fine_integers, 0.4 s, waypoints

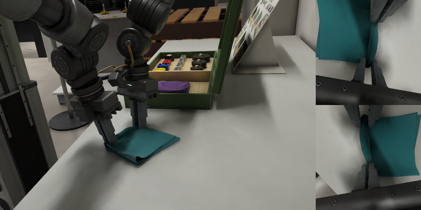R 332 -24 17, 15 12 -98, 99 -7 14, 4. L 355 74 16, 2 -15 -99, -96 27 -6, 15. Base. Camera 730 -460 356, -46 79 -41, 88 47 -9
33201,-2399,1722,22657,21308,3037,448,35460,7393,1587,18495,-24451,2028,1487,0,0,0

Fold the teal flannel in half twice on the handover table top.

33195,-2508,1427,22713,21337,2967,0,35665,7380,1792,18614,-24765,3435,2933,2,0,-1
